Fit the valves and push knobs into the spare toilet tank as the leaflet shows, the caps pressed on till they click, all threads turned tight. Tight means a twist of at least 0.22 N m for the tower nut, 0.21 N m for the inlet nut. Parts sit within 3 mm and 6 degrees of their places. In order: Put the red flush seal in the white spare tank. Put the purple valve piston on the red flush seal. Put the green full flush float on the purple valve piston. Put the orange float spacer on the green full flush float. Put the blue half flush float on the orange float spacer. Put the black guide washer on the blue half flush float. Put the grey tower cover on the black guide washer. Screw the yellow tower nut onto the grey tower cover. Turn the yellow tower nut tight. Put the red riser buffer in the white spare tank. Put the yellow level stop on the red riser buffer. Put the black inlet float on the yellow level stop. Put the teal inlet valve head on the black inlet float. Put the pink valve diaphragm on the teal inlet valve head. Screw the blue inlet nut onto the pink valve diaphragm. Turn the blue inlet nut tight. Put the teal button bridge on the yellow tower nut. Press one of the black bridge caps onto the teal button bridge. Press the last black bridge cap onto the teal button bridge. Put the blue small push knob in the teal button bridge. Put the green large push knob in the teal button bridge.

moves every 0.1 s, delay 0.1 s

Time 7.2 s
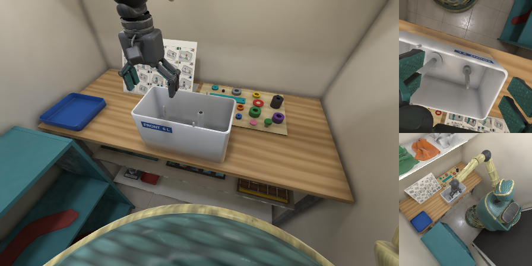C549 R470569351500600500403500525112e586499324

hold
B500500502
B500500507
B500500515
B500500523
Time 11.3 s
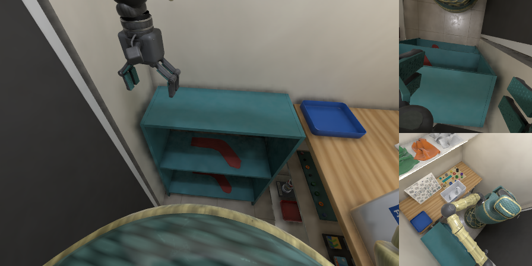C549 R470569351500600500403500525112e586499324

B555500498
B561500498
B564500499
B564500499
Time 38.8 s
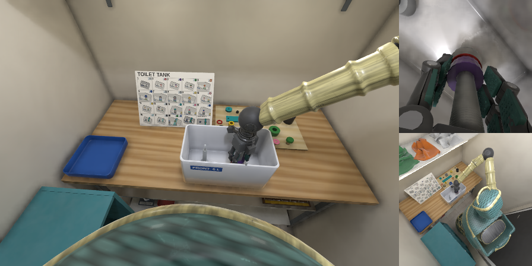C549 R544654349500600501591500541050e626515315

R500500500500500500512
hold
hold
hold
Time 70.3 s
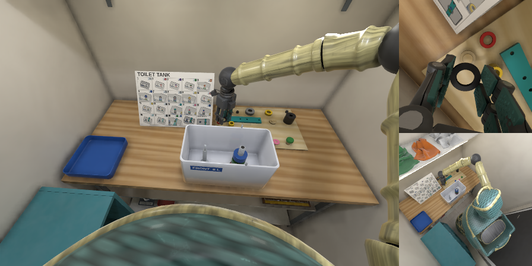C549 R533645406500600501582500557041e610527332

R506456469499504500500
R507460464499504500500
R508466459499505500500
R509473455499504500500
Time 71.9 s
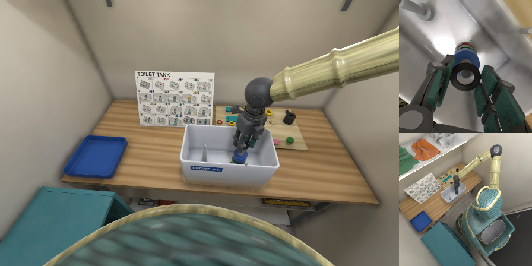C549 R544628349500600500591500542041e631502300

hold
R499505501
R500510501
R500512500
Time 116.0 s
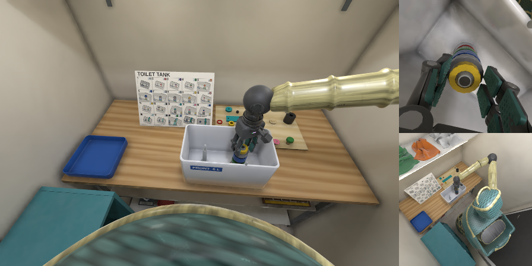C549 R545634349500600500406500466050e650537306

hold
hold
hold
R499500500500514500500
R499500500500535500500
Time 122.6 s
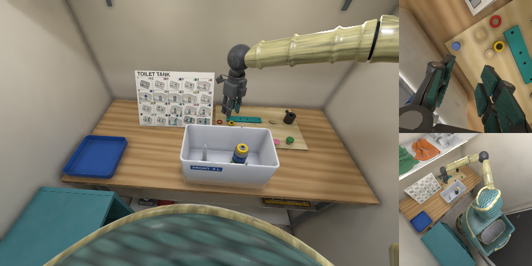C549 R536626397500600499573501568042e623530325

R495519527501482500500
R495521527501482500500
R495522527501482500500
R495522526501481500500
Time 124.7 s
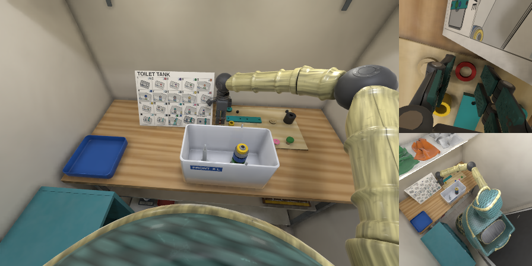C549 R531668424500600500509500600042e607565343

hold
R499501500
R499500499500500500479
hold
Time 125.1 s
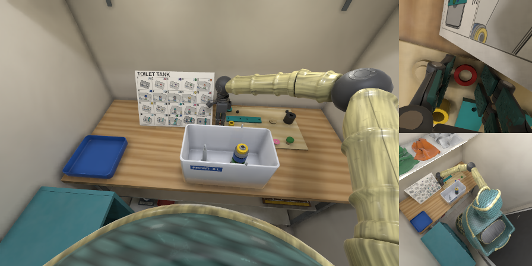C549 R531671424500600500509500600042e607566344

hold
hold
R500498500
R500489500
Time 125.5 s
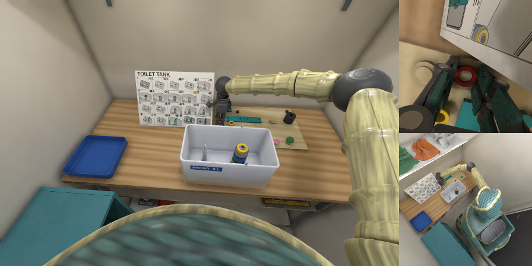C549 R531670424500600500509500600030e607566344

R499477500
R499465498500502500500
R499458495500505500500
R496453489500510500500
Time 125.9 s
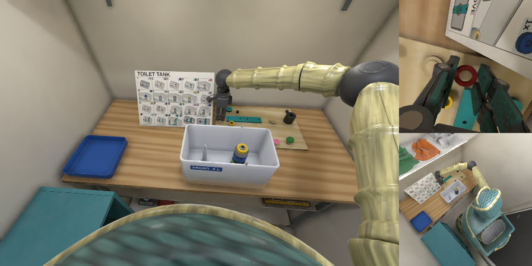C549 R531657423500600501513499599030e609558342

R493453481499515500500
R489457472499517500500
R487461466499518500500
R487464463500518500500
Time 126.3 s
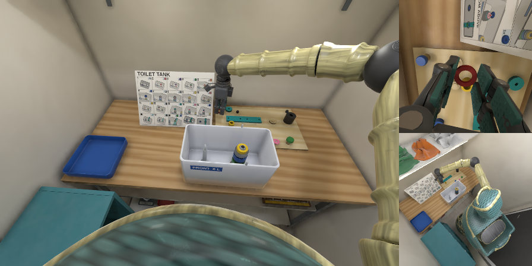C549 R527640414500600500533500594030e612547338

R486467461499518500500
R485470458499518500500
R485472457499518500500
R484477455499518501500
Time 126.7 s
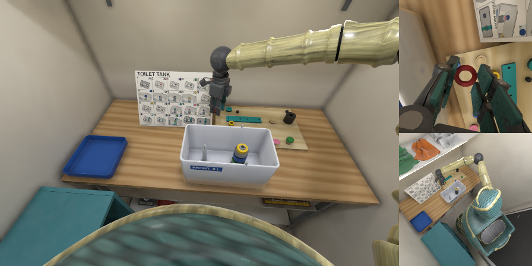C549 R521626397500600501557499582030e614532332

R483482453499518501500
R482489451499518500500e499478489
R482493450499518500500e497480491
R482498450499518500500
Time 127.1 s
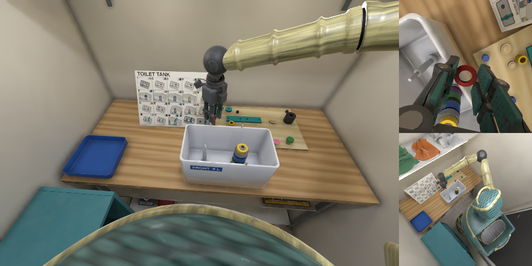C549 R514619374500600501579499562030e615518325

R482501451499517500500
R484509457499514500500
R487516465499511500500
R492519479499507501500
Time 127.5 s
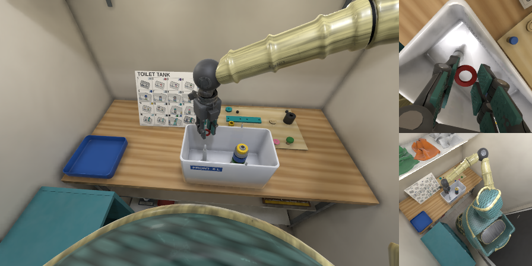C549 R507622356501600500590499543030e610512323

R497518491
R499511498500500500500
hold
hold
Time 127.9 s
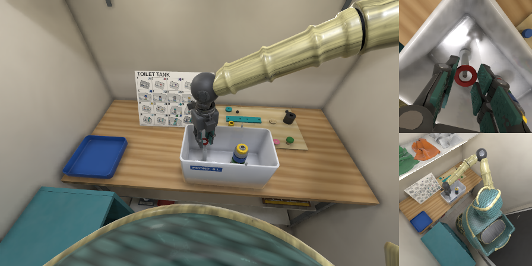C549 R506627353500600500591500542030e608513325

hold
R503504497
R504509494
R503511495
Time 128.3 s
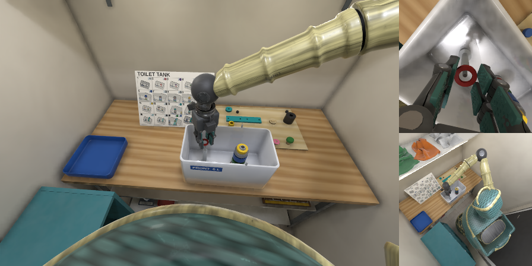C549 R507629352500600500591500542030e609513325

R501511498
R500515500
R500519500
R500521500
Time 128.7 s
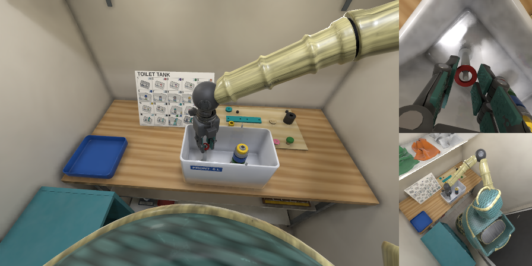C549 R508636351500600500591500542030e608516327

R500522500
R500522500
R500523499
R500523499
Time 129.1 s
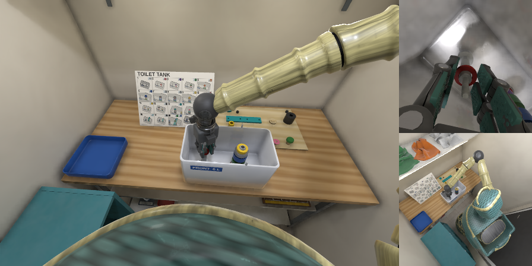C549 R508644352500600500591500542030e606520330

R500523500
R500521500
R500518499
R500510499
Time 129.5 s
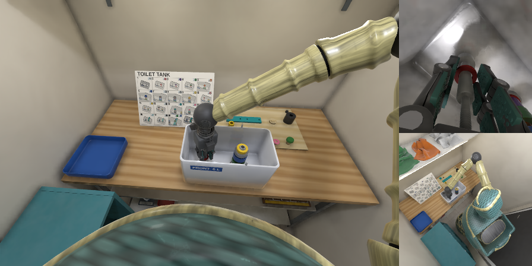C549 R507655352500600500591500542030e603526334

hold
hold
R500500499500500500514
hold
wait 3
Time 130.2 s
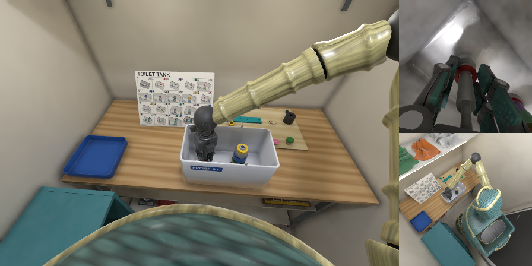C549 R507655352500600500591500542030e603527335

hold
hold
hold
R500497500
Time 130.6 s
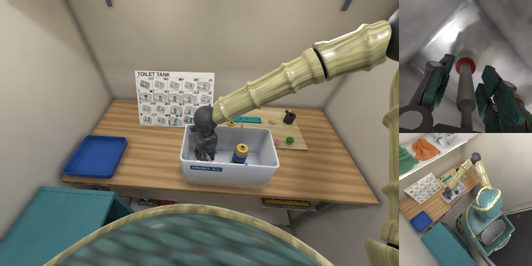C549 R508655351500600500591500542045e603527335

R500487500
R499474500
R499460500
R500452501
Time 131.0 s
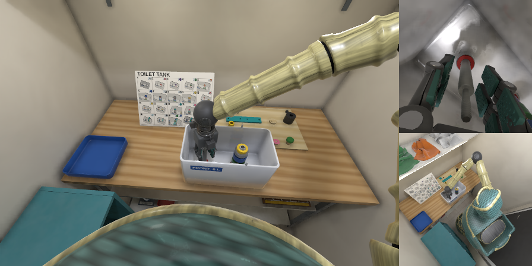C549 R507645351500600500591500542045e605521331

R501448502
R502448505
R509456516499501500500e518488483
R517467529499503500500e520498487
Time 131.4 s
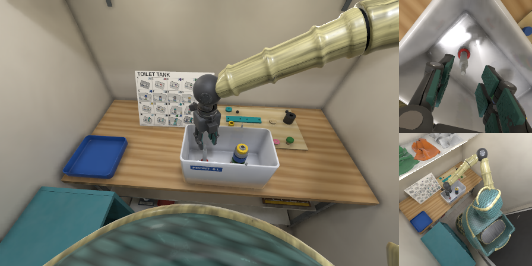C549 R508626353500600501591500542045e609512324

R525483540500503500500
R528495546500502500500
R528501547500502500500
R528503547500503499500
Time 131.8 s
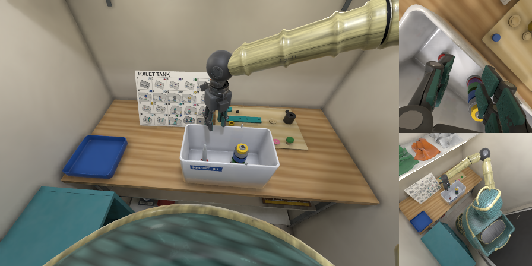C549 R520619373499600499593501538045e618515321

R528508546501503499500
R528514545501502500500
R527520543501502500500
R525526541500503499500
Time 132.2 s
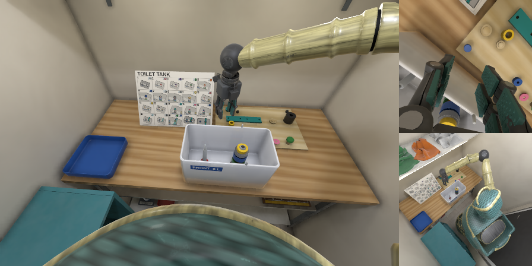C549 R532624392499600499594501534045e621523324

R523531539501503499500
R521535537
R521538534501502500500
R520540531501503500500
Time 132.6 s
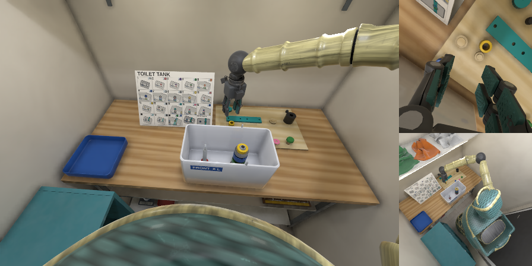C549 R542638408500600499595501531045e620535330

R515541525
R510540518501501499500
R505533510
R503525504
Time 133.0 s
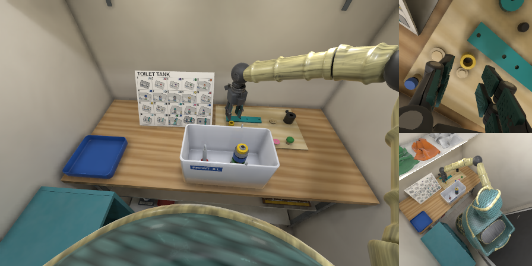C549 R547654417500600499596500529045e618546334

R501513501
hold
R499500500
hold
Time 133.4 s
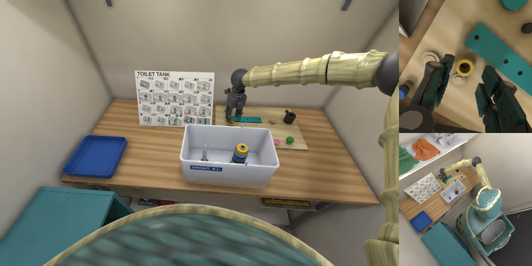C549 R547658417500600500596500529045e618548335

R499502500
R499509500
R499516500
R499520500
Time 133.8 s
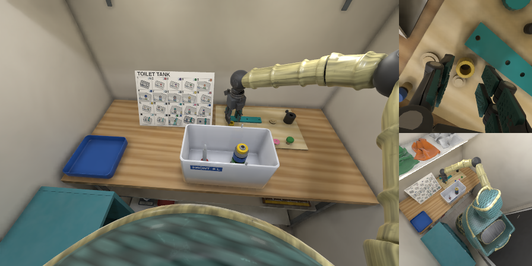C549 R547660417500600500596500528045e617548336

R499519500
R499513500
R499505500
hold
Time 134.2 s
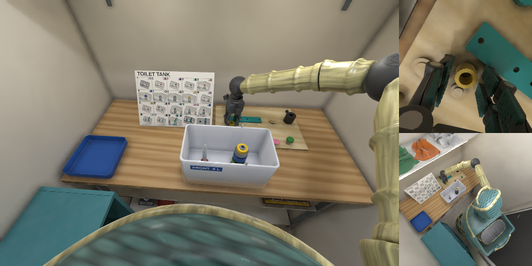C549 R546667417500600500596500528045e616553337

R500500499500500500475
hold
hold
hold
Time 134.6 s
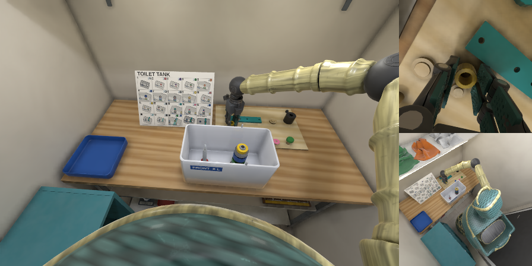C549 R546667417500600500596500528029e616553337

R500498500
R500489500
R499477500
R498464498
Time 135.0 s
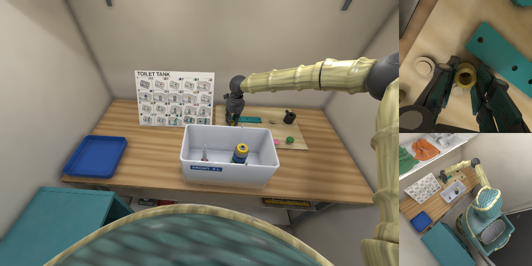C549 R546662417500600500596500528029e617550336

R497455496500499500500
R494452490
R489453482499498500500
R484455475499498500500
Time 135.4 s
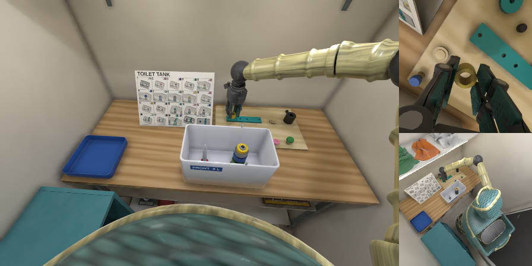C549 R544643413500600500595500530029e619538331

R481458470500498500500
R479462467500498500500
R479465465499497500500
R477469463
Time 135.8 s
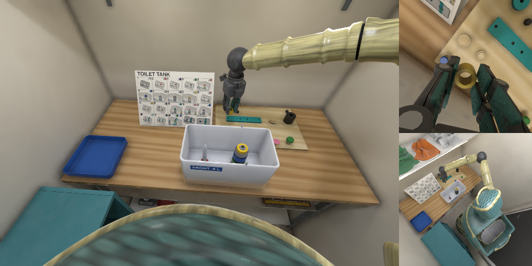C549 R536626399500600501594499534029e620525325

R476473461499498501500
R474479458499497501500
R473485456
R471492455499498500500
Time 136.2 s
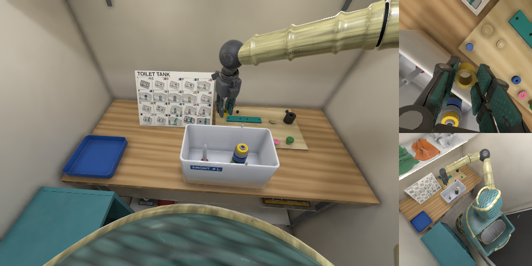C549 R525616381500600501593500537029e620516320

R470496454499497500500
R471499453
R472502454499498500500
R475509460e488496505
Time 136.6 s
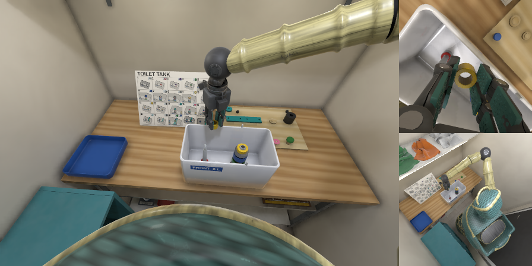C549 R515616363500600501592500540029e616511319

R480515468499498501500e489501507
R488520481e491505508
R495519491e494506508
R498511497500500500500e498505505
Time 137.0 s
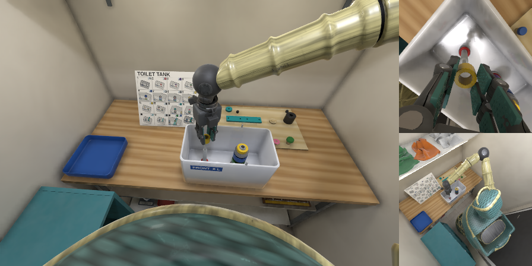C549 R507623352500600500591500542029e610511322

hold
R500500500
hold
R500501500
